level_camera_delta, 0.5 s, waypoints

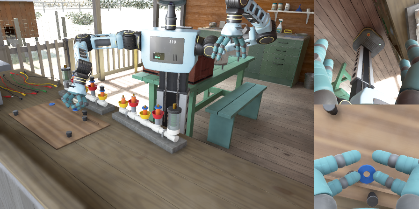R -402 510 1069, -21 88 -42, -90 0 43, 13, tips 19 -15 109, 19 15 109, -19 17 111, -19 -17 110. L 310 210 1018, 0 100 0, -93 0 -38, 112, tips 19 66 131, 19 -66 131, -19 -66 131, -19 66 131. Base. Camera 1465, 1 40 92, 100 -3 0

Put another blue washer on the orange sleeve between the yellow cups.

R627444480500479500499t500500500i500500501m500488491r500512492 L501500500500500500500 B500500500
